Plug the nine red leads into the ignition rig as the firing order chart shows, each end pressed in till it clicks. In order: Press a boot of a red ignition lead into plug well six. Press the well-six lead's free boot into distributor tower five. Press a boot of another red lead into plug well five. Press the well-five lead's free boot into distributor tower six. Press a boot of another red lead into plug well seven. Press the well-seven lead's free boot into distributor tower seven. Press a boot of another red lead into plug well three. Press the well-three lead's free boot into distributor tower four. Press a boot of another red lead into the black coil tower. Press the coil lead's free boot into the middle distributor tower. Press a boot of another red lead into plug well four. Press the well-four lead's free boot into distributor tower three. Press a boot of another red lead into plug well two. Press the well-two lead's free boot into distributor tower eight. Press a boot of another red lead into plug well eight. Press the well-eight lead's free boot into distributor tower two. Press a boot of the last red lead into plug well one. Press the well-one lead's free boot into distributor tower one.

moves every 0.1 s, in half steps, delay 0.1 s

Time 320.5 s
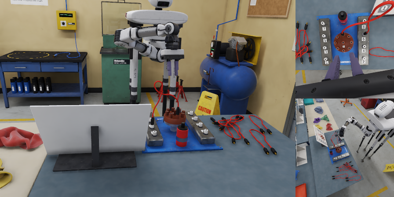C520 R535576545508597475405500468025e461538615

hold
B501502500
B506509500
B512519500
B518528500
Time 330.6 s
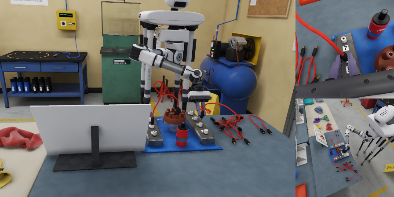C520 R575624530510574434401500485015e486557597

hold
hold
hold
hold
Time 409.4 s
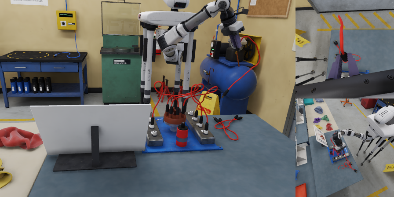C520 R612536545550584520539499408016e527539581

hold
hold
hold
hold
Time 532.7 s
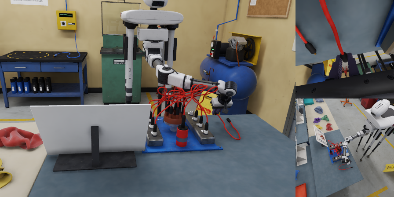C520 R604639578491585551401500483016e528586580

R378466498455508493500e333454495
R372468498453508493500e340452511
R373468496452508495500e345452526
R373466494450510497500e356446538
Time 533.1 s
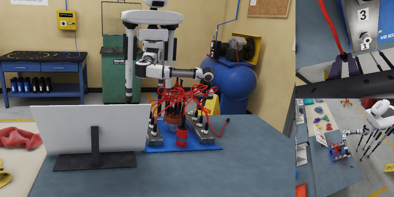C520 R576632577499599517400500490016e487575580

R381464494446512498500e365442549
R393462491442514498500
R429454485440518500500
R488454477444520502500
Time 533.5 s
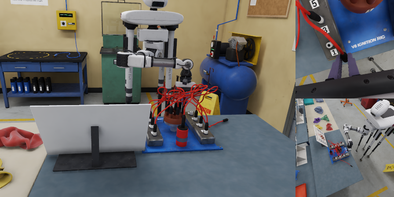C520 R556625576500598481400500499016e467566588

R546456469448522503500
R588464466452522505500e635452447
R590476470454520505500
R551498481450514507500
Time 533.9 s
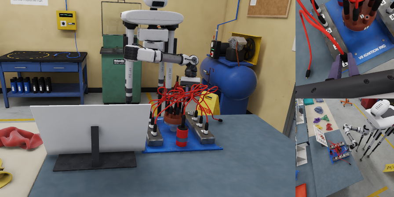C520 R566617570492585448401500514015e479556584

R509522491454508507500e583470488
R492540497468504504500e556472496
R492540499484502503500e532490496
R494526500e514506497
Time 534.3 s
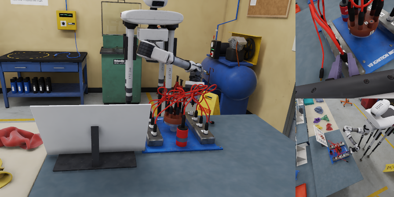C520 R569623568485567427402500520015e499550580

hold
hold
hold
hold
hold
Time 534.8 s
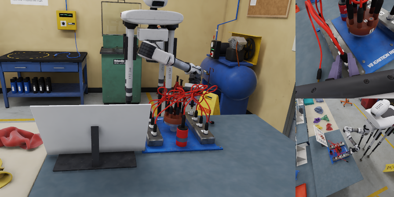C520 R569624568485567427402500520015e500551580

hold
hold
hold
hold
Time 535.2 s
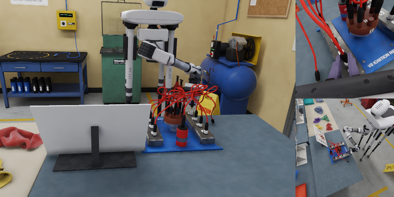C520 R569624568485567427402500520015e500551580

hold
hold
hold
hold
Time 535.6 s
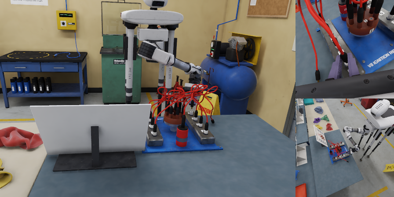C520 R569624568485567427402500520015e500551580

hold
R502512498
R502524498
R502526498
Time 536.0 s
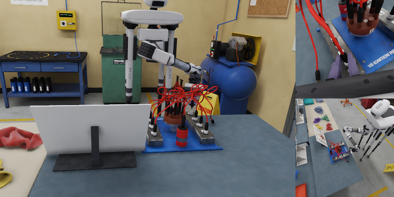C520 R569625568485567427402500520015e500551580

R500518500
R500512502
R500512502
hold
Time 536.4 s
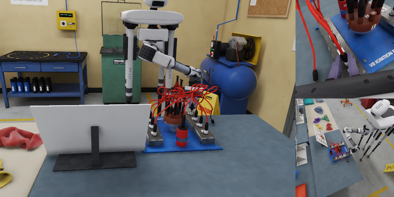C520 R569629568485566427402500520015e501554579

hold
hold
R500510500
R500516500e504504500
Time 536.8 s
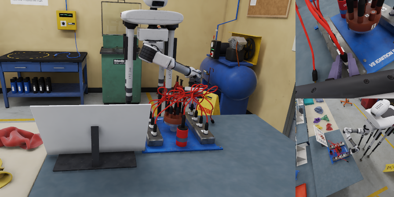C520 R569629568485566426402500520015e501555579

R500524498e508506499
R500528496
R500526496
hold
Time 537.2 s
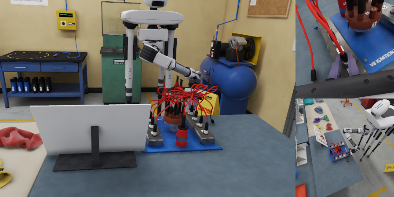C520 R569632568485565426402500520016e502556579

R500508498
R500500500
R500498500
hold
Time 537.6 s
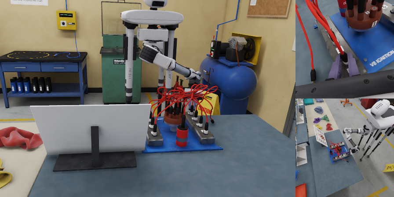C520 R569632568485566426402500520015e502556579

hold
R502498500500500500510
hold
hold
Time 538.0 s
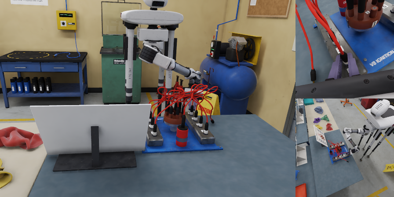C520 R569632567485566427402500520015e502556579

hold
hold
hold
R501490512
R506472532
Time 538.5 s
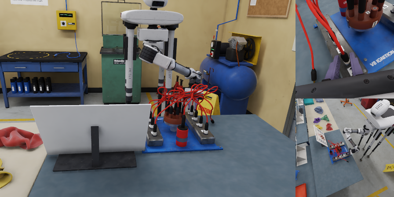C520 R569631568485566427402500520025e502556579

R513452547512504497500e508476503
R522438553532512492500e497448510
R538452534549518487500e489466509
R560490498557520484500e492520497
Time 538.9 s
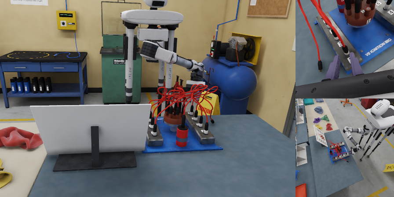C520 R573621577484577438403501525025e503550580

R576522469561522482506e503558488
R581536459561522478500
R580534461558522474500
R580534461558522472500
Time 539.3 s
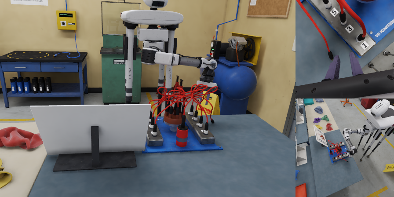C520 R588625571490597478408500540025e503558578

R568542465554522470500
R548558475548520473500e504584502
R527562486535514478500e496570504
R512558495519508487500e496548504
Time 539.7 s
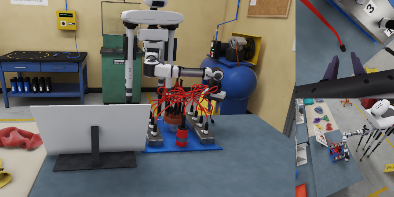C520 R600636565510598517416499554031e507579577

R502542500
R500522500
hold
hold
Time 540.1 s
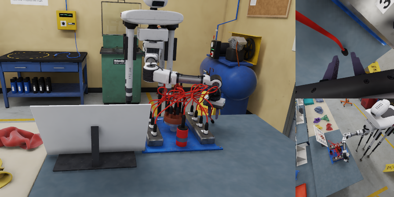C520 R601642565512597520416500555031e506583578

hold
R500522504502500498500
R501542508506500496500
R501544508
R502532504502500498468
